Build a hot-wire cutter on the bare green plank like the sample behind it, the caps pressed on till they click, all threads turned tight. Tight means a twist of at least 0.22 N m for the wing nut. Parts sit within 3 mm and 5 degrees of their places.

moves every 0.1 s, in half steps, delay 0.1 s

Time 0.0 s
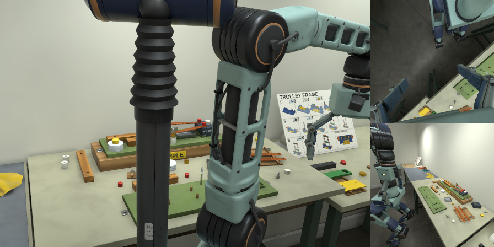C521 R601600441499600499401499513138e530525390

hold
R500496500
R500486500e500486500
R500474500e500472500
R500464500e500462500
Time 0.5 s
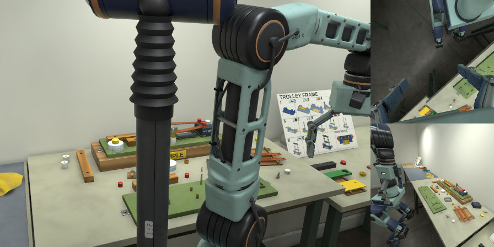C521 R601597441499600499401499513138e530522390

R500456500e500460500
R500448500e500458500
R500452500e500458500
R500458500e500458500
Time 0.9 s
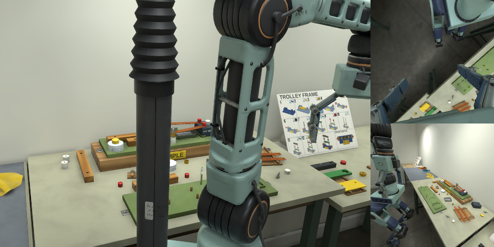C521 R601587441499600499401500513138e530515389

R500462500e500458500
R500458500e500458500
R500458500e500458500
R500460500e500458500
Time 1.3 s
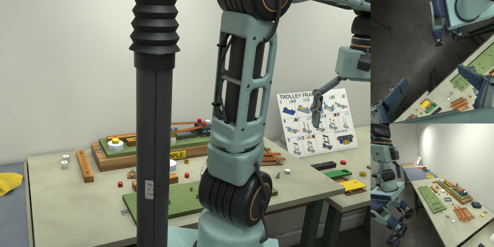C521 R601578441499600499401499513138e530506389

R500458500e500458500
R500458500e500458500
R500460500e500458500
R500462500e500458500
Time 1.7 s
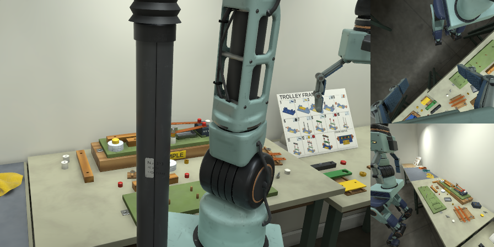C521 R601569441499600499401499513138e530496389

R500462500e500458500
R500470500e500458500
R500482500e500470500
hold
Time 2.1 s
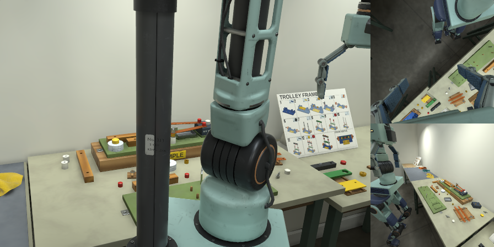C521 R601562441499600499401499513138e530487389

R500498500
hold
hold
hold
R495504506500500500460
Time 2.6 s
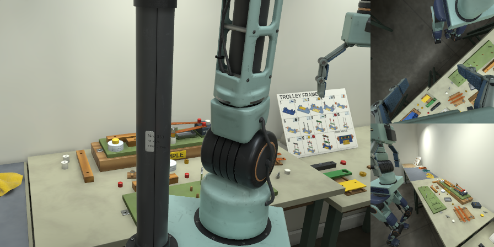C521 R601561441499600499401499513138e530486390

R492504507500500500460
R496502503500500500460
R500500500500500500460
R500500500500500500460
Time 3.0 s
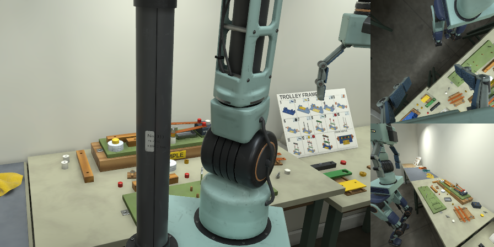C521 R600562441499600499401500513120e530486389

R500498500500500500466
hold
hold
hold
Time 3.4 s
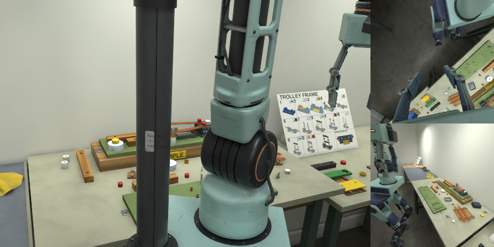C521 R600562441499600499401500513073e530486389

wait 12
R489516521500498500500
R479534545
R470550563500496500500
R464556574500496500500
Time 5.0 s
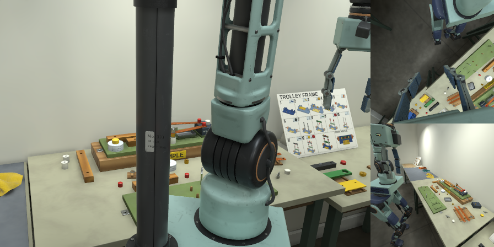C521 R598565446499600499401500512073e531486391

R463560577500496500500
R463560577
R463560577502496501500
R462558579503496499500
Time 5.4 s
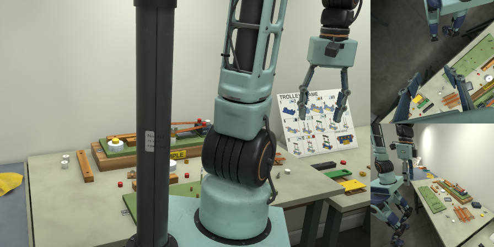C521 R590578463499600498400500510073e535486399

R462558579503496499500
R461558577502496501500
R459558576502496501500
R453558575502496501500
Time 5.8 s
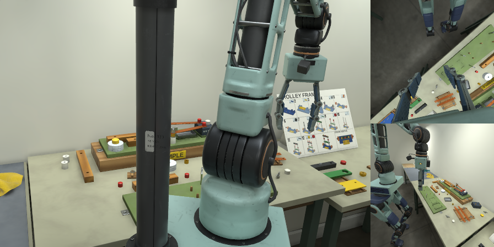C521 R580593482500600498400500506073e542488415

R447554572501494498500
R443552572501494498500
R439550567502496501500
R435548566502496501500
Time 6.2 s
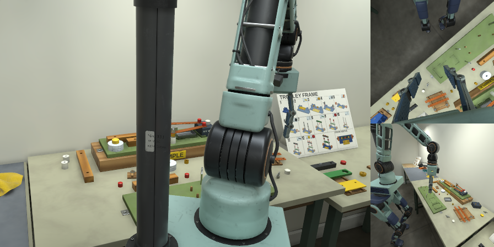C521 R570604496500600498400500502073e543491425

R432546562502496501500
R426544561502494501500
R422540556502494501500
R418540555503494499500
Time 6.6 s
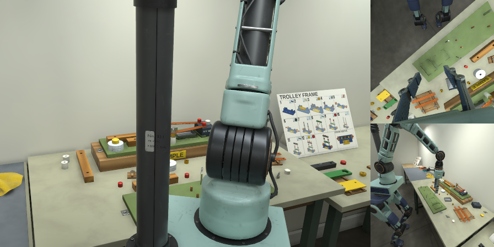C521 R555615510500600498400500499073e542497438

R416538549
R415536548502496501500
R414534550502494501500
R415534548502494501500
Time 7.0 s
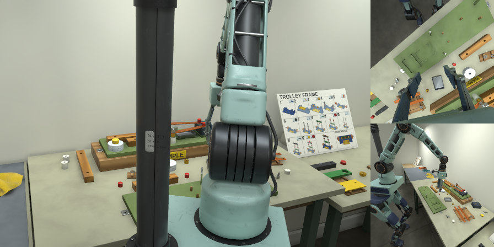C521 R536623521501600498400501495073e536504450

R413534547502494501500
R412536549502494501500
R415536548502496501500
R417536547502496501500
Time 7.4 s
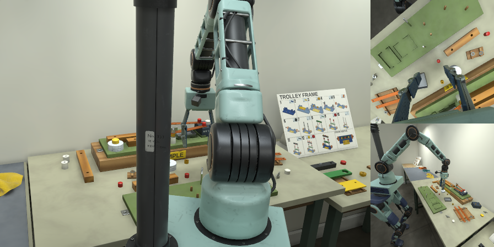C521 R517631532501600498400501491073e528513460

R418538546502494501500
R427542541
R446548531502496501500
R466548518
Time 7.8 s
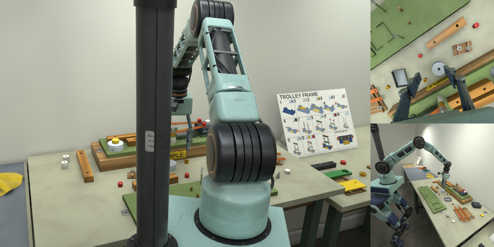C521 R499640542501600498401501488073e519526470

R485530508
hold
R502498501
hold
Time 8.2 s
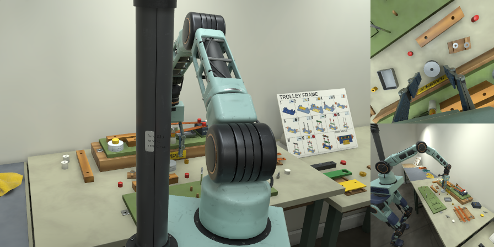C521 R495646545501600499401501486073e516532473

hold
hold
R500514500
R500528500
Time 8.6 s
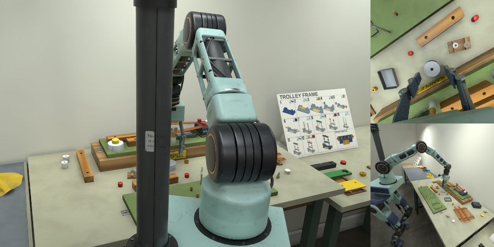C521 R495646545501600499401500486073e516532473

R502538501
R503538499
R502536501501500498500
R500528500
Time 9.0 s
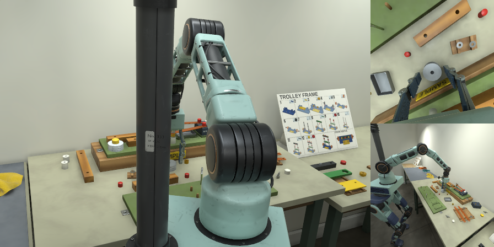C521 R495654545501600499401501486073e516536475

R500516500
hold
hold
hold
R500500500500500500477
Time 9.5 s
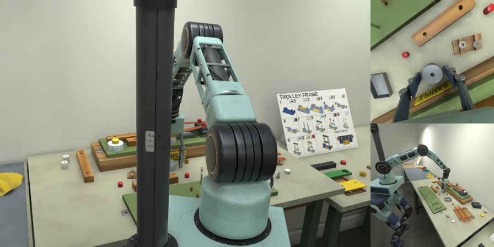C521 R495657545501600499401501486073e515538476

hold
hold
hold
hold
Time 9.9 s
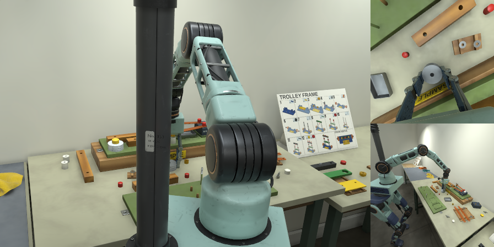C521 R495657545501600499401501486052e515538476

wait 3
R500470500
R499440497
R498416490
R496414473
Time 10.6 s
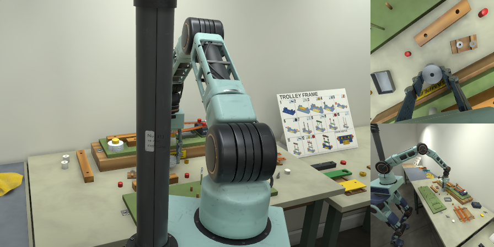C521 R495651545501600500401501486052e516534474

R490436441
R483466410
R480486398
R481496396
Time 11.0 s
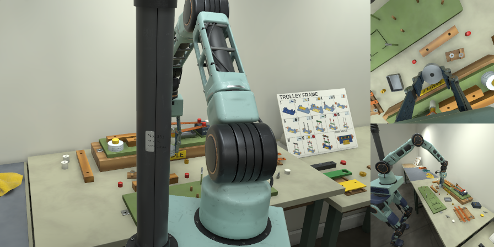C521 R493637533501600500401501486052e516519463

R483500397
R481500396
R481500396
R481500396
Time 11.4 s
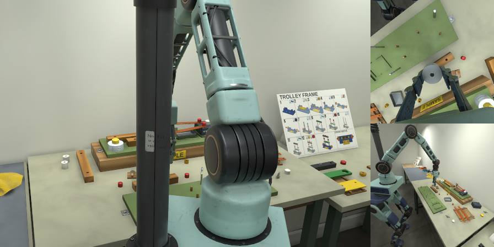C521 R489637510501600500401501486052e514507451

R481498396
R482500394
R481504396
R483508406
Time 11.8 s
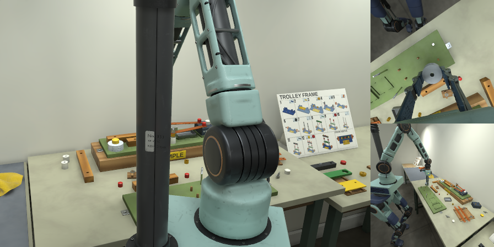C521 R485637483502600500401502486052e512497436

R486520426
R491530448
R496522473
hold
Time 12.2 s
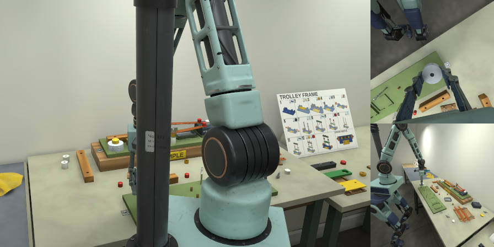C521 R482642469502600500401502486052e509497433

hold
R499500502
hold
hold
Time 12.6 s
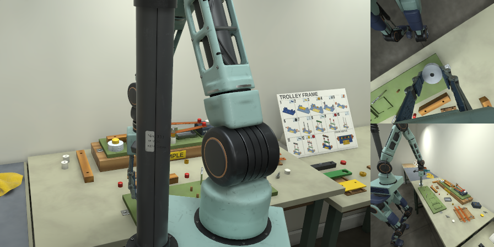C521 R482642469502600500401502486052e510497433

hold
R502508501
R501516503502500501500
R501520503
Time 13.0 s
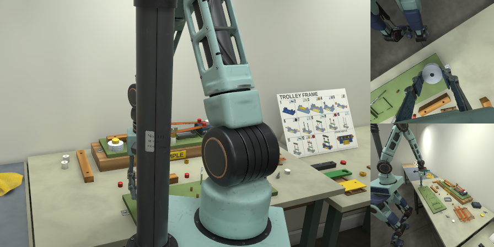C521 R482643469502600500401502486052e509497433

R500520500
R500528500
R500538500
R499536502
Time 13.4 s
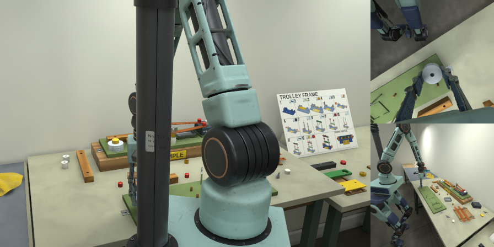C521 R482649469501600500401501486052e507500437

R500526500
R500512500
R500504500
hold
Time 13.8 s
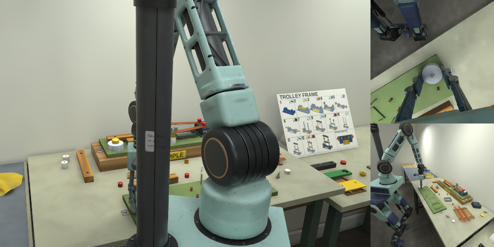C521 R482653469501600500401501486052e504503441

hold
R500502500500500500516
hold
hold
hold
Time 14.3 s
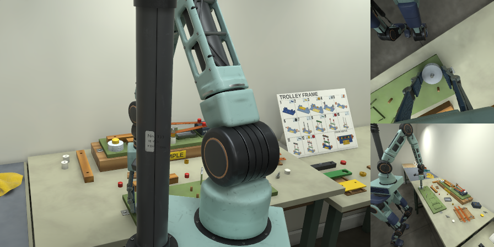C521 R482654469501600500401501486064e504503441

hold
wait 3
R500478500
R500458500
R500452500
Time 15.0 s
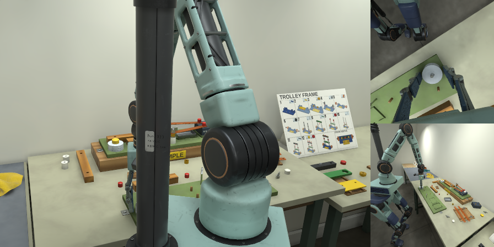C521 R482652469501600500401501486068e505502440

R500460500
R500478500
hold
hold
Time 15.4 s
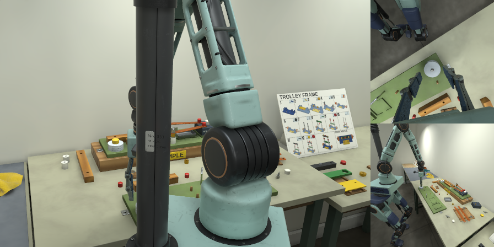C521 R482643469501600501401501486068e509497434

hold
hold
R502498528500522500479
R503494555500544500500
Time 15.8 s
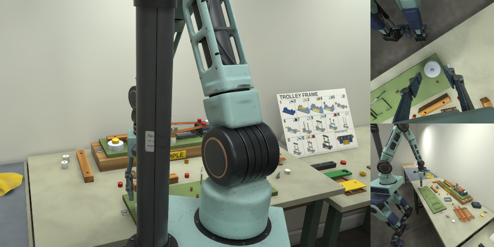C521 R482644469501600500401501488068e509498435

R506494580500562500500
R508494594500574500500
R507492600499578502500
R510494599500580500500
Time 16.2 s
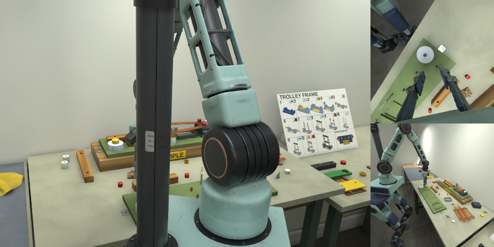C521 R483642485501600500405501531047e507501440

R510496599502578501500
R506502593502572501500
R506516573502556501500
R502528548503538499500
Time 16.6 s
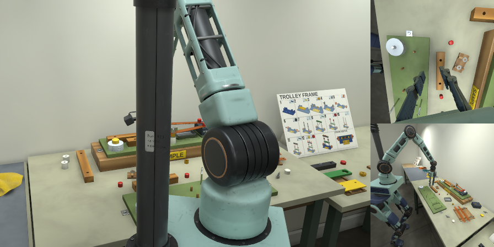C521 R485642507501600499438502579047e503509449

R502520523503520499500
hold
hold
hold
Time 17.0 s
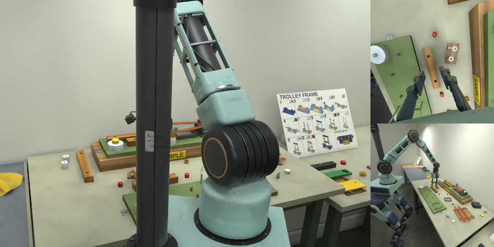C521 R485645513501600499454501589047e500514453

hold
R500514500
R500528500
R502538501
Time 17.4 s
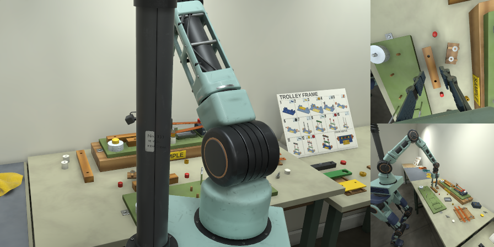C521 R485646513501600500454501589047e500514453

R503538499
R500532500499502502500
R500526500
R500514500
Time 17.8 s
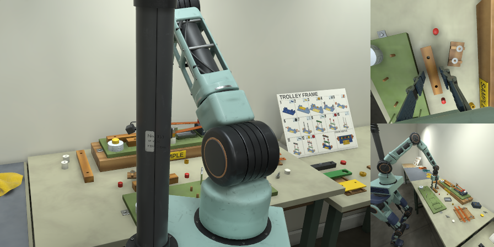C521 R485654513501600499454501589047e499519457

hold
hold
R500500500
R500500500500500500474
